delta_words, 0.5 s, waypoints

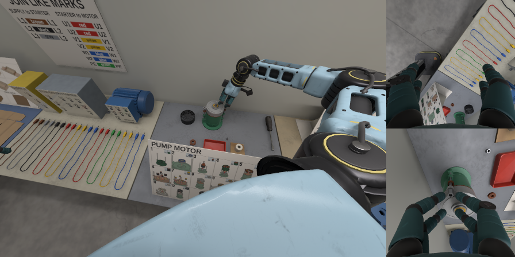R 162 515 499, -23 97 7, -30 0 -95, 17, tips 19 -17 131, 19 17 131, -19 16 131, -19 -16 131. L -495 331 75, 0 100 0, -44 0 90, 112, tips 19 66 131, 19 -66 131, -19 -66 131, -19 66 131. Base. Head -26 57. Camera 685, 0 84 54, 100 0 0

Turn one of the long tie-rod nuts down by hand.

R right 4 near 18 ccw 69 close 1t500500500i500499499m500500500r500500500 L left 1 tipaway 0 B500500500 E501500
